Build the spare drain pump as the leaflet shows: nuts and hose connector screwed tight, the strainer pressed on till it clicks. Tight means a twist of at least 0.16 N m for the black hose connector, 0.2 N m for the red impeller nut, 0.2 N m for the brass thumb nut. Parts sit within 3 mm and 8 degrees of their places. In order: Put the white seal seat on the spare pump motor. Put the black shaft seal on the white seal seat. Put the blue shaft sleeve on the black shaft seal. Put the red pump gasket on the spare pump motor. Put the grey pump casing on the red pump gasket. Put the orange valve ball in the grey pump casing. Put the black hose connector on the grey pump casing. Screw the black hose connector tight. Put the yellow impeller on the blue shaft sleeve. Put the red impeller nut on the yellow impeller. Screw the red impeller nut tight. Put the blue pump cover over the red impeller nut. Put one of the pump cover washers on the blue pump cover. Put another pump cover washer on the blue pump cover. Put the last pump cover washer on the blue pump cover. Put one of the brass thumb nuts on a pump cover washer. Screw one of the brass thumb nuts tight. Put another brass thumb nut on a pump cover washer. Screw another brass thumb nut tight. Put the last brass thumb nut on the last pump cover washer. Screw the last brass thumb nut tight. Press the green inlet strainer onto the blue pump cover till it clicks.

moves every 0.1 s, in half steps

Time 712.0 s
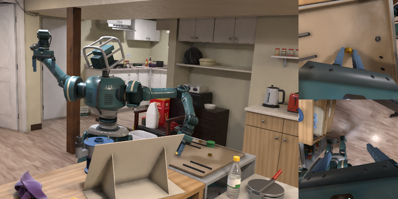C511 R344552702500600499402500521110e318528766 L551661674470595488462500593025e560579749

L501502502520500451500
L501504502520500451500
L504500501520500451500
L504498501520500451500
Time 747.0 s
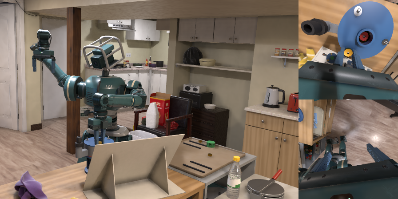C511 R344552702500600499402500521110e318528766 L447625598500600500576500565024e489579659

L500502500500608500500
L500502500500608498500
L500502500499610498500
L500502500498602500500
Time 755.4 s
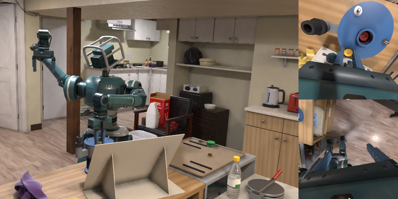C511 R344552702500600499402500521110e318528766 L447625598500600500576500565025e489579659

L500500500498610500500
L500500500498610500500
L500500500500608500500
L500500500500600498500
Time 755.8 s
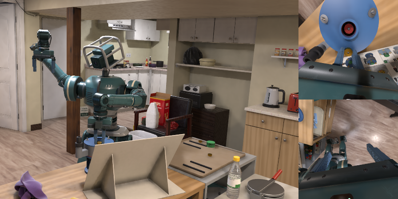C511 R344552702500600499402500521110e318528766 L447625598500600500599500490025e489579659

L500500500500564500500
L500500500500524500500
hold
hold
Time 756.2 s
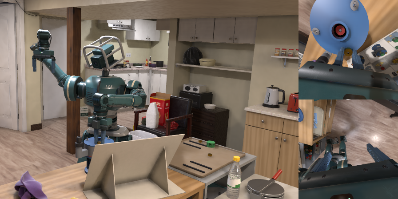C511 R344552702500600499402500521110e318528766 L447625598500600500592500462025e489579659

L500500500500456500515
L500500500500412500510
L500500500500392500500
L500500500500392500500
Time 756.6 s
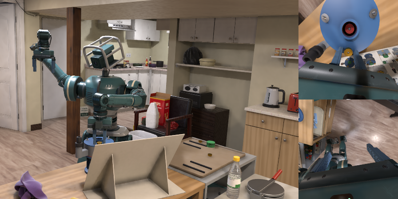C511 R344552702500600499402500521110e318528766 L447625598500600500599500513035e489579659

L500500500502392500500
L500502500502392500500
L500502500500392500500
L500500500500392500500
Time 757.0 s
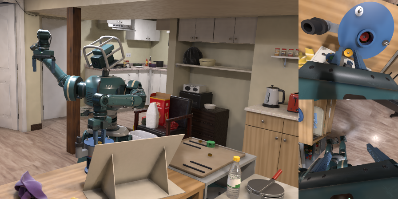C511 R344552702500600499402500521110e318528766 L447625598500600501560499580035e488579659

L500498500500392502500
L500500500500392502500
L500500500500394500500
L500500500502392500500
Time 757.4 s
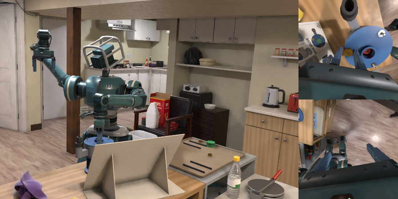C511 R344552702500600499402500521110e318528766 L447625598500600500485500599035e489579659

L500498500502392500500
L500500500500398500500
L500500500500422500500
L500500500500448500500
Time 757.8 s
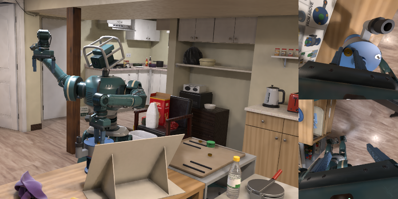C511 R344552702500600499402500521110e318528766 L447625598500600500424500565035e489579659

L500500500500462500500
L500500500500466500500
L500500500500464500500
L500500500500464500500
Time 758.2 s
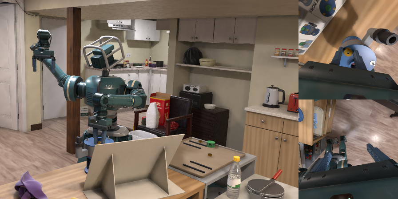C511 R344552702500600499402500521110e318528766 L447625598500600500409500541035e489580659

L500500500500466500500
L500500500500466502500
L500500500500464502500
L500500500500464500500
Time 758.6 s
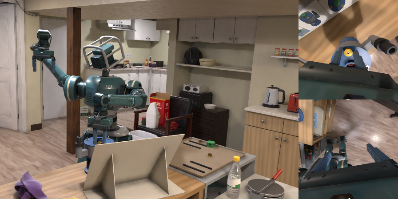C511 R344552702500600499402500521110e318528766 L447625598499600500401499516035e490580659

L500500500500466500500
L500500500502460500500
L500500500502434500500
L498500501500408500500
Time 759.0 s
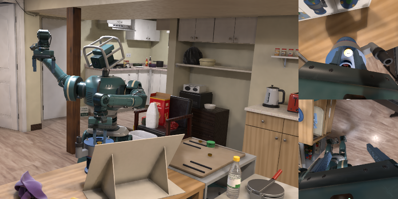C511 R344552702500600499402500521110e318528766 L447625598499600500402499480035e489580659

L500500500500396500500
L502500500502402500500
L500500500502438500500
L498500500500476500500
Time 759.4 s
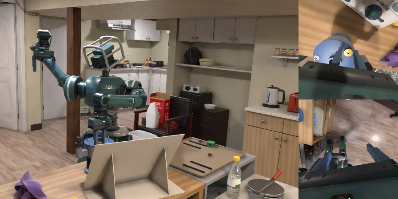C511 R344552702500600499402500521110e318528766 L447625598500600500434500425035e489580659

hold
L500500500500500500477
hold
hold
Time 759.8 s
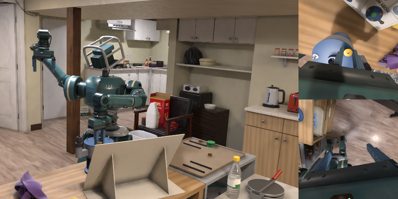C511 R344552702500600499402500521110e318528766 L447625598500600500436500424026e489580659

hold
L500500500500504500500
L500500500500516500500
L500500500500528500500
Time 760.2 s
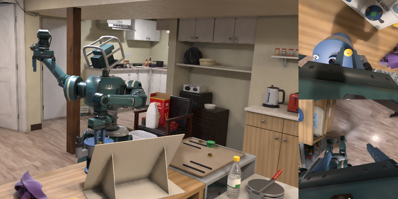C511 R344552702500600499402500521110e318528766 L447625598500600500432500427025e489580659

L500500500500534500500
L500500500498534500500
L500500500498536500500
L500500500500536500500
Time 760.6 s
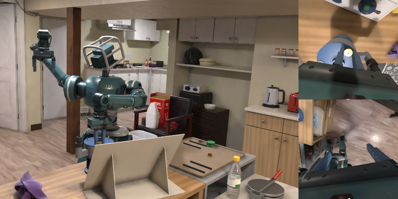C511 R344552702500600499402500521110e318528766 L447625598500600500415500447025e489580659

L500500500500534500500
L500500500500534500500
L500500500500536500500
L500500500500536500500
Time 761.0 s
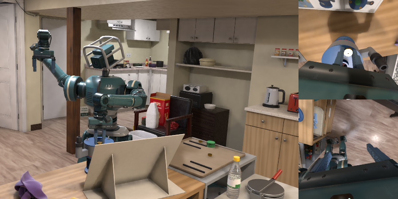C511 R344552702500600499402500521110e318528766 L447625598500600500404500471025e489580659

L500500500500534500500
L500500500500540500500
L500500500500564500500
L500500500498590500500
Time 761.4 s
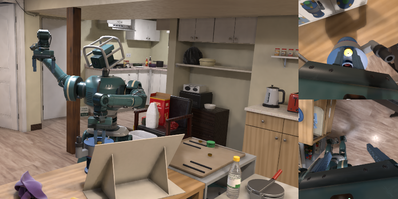C511 R344552702500600499402500521110e318528766 L447625598500600500400500505025e489580659

L500502500498604500500
L500502500498606500500
L500502500498606500500
L500502500499602498500
